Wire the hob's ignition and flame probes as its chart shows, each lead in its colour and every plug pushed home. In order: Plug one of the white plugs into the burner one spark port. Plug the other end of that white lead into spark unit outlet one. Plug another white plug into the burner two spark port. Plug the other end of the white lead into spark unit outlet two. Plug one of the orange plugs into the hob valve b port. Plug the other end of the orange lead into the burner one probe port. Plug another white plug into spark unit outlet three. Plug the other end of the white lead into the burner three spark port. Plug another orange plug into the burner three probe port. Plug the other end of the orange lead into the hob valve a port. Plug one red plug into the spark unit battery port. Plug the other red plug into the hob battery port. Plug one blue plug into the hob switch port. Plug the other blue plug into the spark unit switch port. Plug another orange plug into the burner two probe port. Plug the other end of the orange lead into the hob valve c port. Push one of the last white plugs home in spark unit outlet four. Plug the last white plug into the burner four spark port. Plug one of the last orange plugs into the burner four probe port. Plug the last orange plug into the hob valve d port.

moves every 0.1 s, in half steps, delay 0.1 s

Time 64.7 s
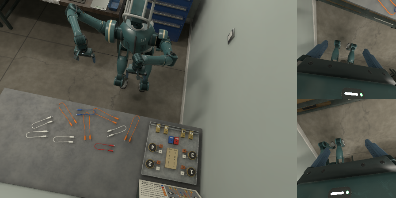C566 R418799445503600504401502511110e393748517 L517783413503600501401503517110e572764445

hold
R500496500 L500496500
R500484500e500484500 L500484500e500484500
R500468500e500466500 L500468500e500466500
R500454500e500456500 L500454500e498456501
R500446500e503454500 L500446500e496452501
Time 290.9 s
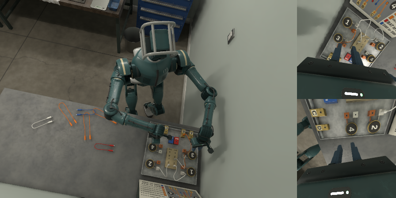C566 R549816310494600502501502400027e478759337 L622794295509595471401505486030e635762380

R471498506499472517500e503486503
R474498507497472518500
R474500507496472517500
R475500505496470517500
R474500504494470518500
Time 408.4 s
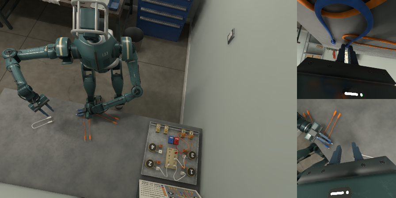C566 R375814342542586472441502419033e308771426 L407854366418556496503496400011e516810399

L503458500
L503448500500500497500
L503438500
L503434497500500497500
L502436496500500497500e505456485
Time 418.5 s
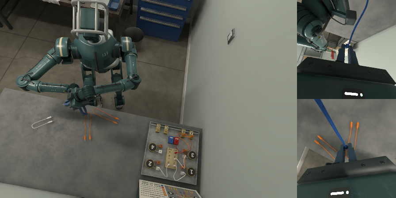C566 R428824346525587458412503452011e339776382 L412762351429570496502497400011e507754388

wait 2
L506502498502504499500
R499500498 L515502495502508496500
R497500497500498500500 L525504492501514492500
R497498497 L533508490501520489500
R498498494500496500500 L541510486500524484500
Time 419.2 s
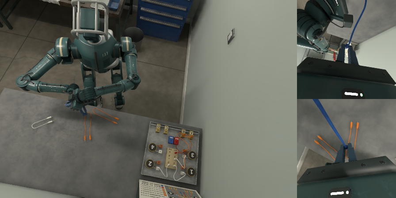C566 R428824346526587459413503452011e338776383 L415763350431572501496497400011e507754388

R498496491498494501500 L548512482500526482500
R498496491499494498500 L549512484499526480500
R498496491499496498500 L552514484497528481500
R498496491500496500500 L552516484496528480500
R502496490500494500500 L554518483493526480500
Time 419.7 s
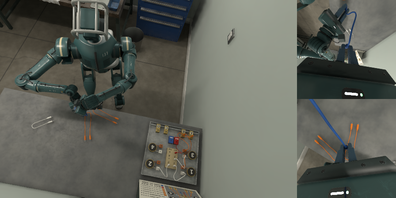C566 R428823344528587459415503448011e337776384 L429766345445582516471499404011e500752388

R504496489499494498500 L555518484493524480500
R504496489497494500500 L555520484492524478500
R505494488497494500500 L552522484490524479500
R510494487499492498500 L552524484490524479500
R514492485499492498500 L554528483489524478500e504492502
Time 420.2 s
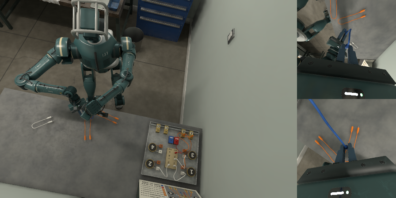C566 R429821341531586460418502442011e337776383 L446772340469593520447501415011e494749388

R514492485499492498500 L554528483486524478500
R515492484497492497500 L552528484486524481500
R517492486497494497500 L552532484486522481500
R518490484497494500500 L552532484484522482500
R517490483497492500500 L551530485484522482500
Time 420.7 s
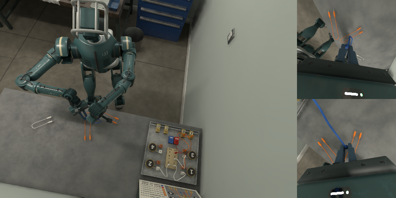C566 R433819337535585461422503437011e339775382 L459779335490599513431503428011e499749388

R517490483497492497500 L549530487483524483500
R517490483497492497500 L546530489481524484500
R520490483499490498500 L546530492481522484500e553502510
R520490483499490498500 L546530492481522484500
R520488483499490498500 L543530492480524486500
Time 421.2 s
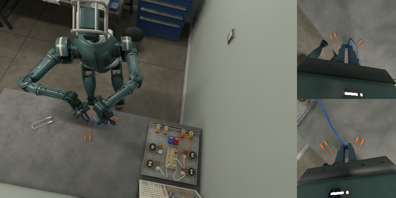C566 R438816332539584462428502431011e343775380 L473788332507600497417504444011e513751390

R523488483499492498500e519490489 L542532493480522489500
R526486481499492498500 L541534496480522489500
R527486479499490498500 L541534496480524489500
R527486479499490498500 L540532497479524491500
R528488481499490498500 L538534499478522493500e558512527
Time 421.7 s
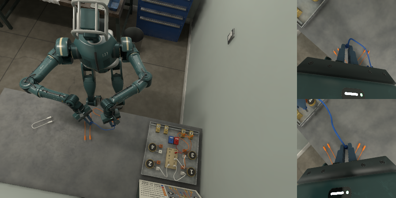C566 R445813327543583465434502425011e348773377 L485797330516595474407506463011e528755394

R530486480497488497500 L537536500478522493500
R529484478497490497500 L535534501478524493500
R527488482499492498500 L530532504480520496500
R524488485499492498500 L524526503483516496500
R518492487499494498500 L517520501487512498500
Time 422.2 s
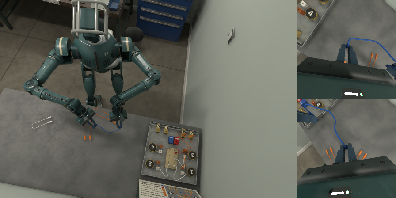C566 R454809322548582468442502419011e355772374 L495806330514587452402506482011e543760402

R512494492500496500500 L510514502492508499500
R507498496500498500500 L507508502496504498500
hold
R500500500 L500500500500500500500
hold
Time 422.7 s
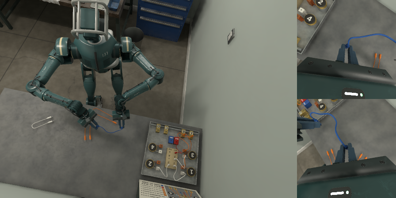C566 R457808320549581470445502417011e358772373 L498810330512583445401507489011e548762406

hold
B501502500
B503506501
B506511502
B508515503
B510518504
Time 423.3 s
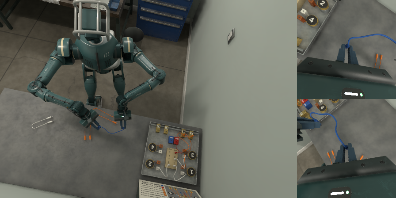C566 R461808319550581470445502416011e361772371 L502810329512583445401507488011e550762405

B512521505
B513525505
B515529505
B516531506
B518533507
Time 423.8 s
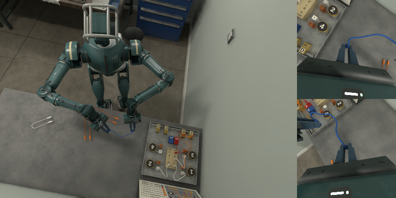C566 R478808315550581471447502415011e376772365 L519810325513583445401507486011e565762402

B519534507
B519536507
B519537507
B520537508
B520537508
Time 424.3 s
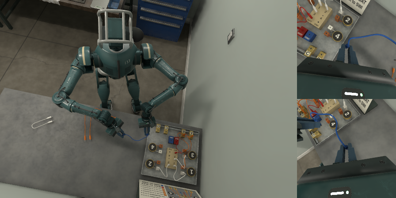C566 R504808308551581472449502414011e400772356 L544810320514583446402507484011e588762398

B519536507
B519536507
B518535507
B517532506
B516529506
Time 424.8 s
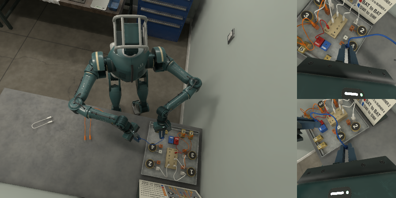C566 R530808303551582474452502413011e425772348 L570810316516583446402506481011e611762395

B514527506
B513524505
B511520504
B509516503
B507513502
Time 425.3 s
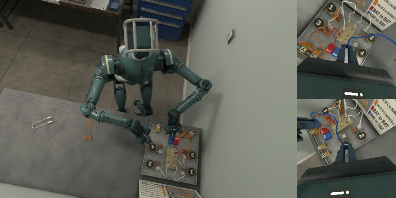C566 R547808299552582475453502412011e442772342 L587810313517583447402506479011e628762393

B505509502
B502505501
hold
hold
hold
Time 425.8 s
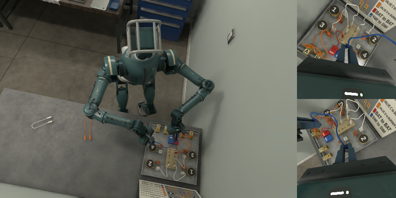C566 R551808299552581475454502411011e447772341 L591810313517583447403507479011e633762393

hold
R501504502 L501506504
R501510502 L501514507
R503516503 L502526511
R505522503 L502534514
R507526505 L503542519
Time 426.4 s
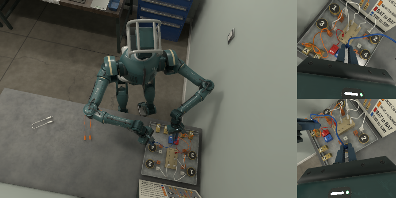C566 R551810299552581475454502411011e447773341 L591813314517583447403507479011e633764394

R507530505 L504548520
R507530505 L504552517
R507528505 L502552514500502500500
R505528506 L502554511e504520505
R505528506 L505552509
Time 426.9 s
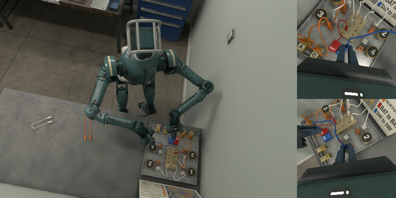C566 R553818301552581475454502411011e449778341 L592828319517583446402507479011e636771396

R507524505 L504544505
R505520503 L504538505
R503516503e503500500 L503530503
R501510502 L503522500
hold
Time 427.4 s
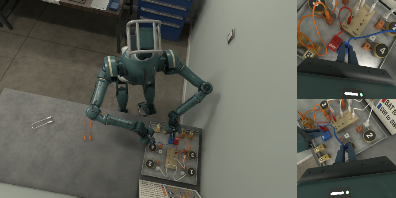C566 R554824302552582475453502412011e449780341 L593838320517583447402507479011e636775396

L500504500
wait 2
R500500500 L500500500
hold
L498502501
L500504503
hold
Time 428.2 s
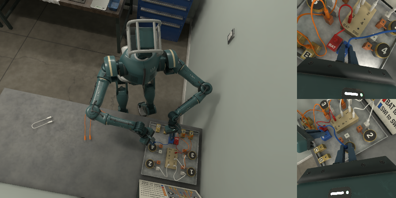C566 R555824302552581475454502411011e449780341 L593839320517583446402507479011e636776396

hold
hold
L500504500
L500508500
L500512500
L500514500
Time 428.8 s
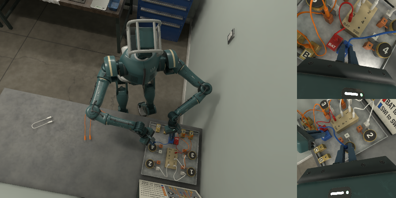C566 R555824302552581475454502411011e449780341 L593841321517583446402506479011e636777396

L500516500
L500516500
L500516500
L500518500
L500518500
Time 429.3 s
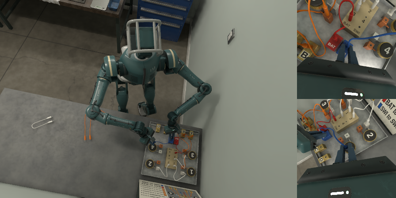C566 R555824302552581475454502411011e449780341 L593842321517582446402507479011e635778396

L500516500
L500516500
L500518500
L500520500
hold
L500522500
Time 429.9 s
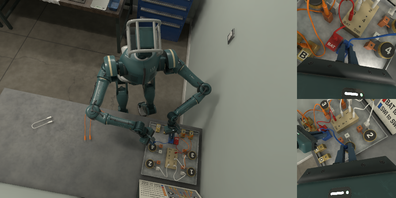C566 R555824302552581475454502411011e449780341 L593843321517582445402507479011e635779396

hold
hold
hold
L500524500
hold
L500522500504500502500
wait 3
L500514500
L500506500
L500504500
hold
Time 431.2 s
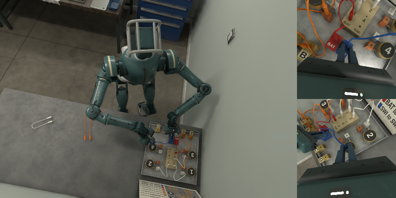C566 R555824302552581475454502411011e449780341 L593843321517582446402507479011e635779396

hold
hold
L500502500
L500500500
hold
hold
hold
hold
hold
L501498502
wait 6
L500498500500500500515
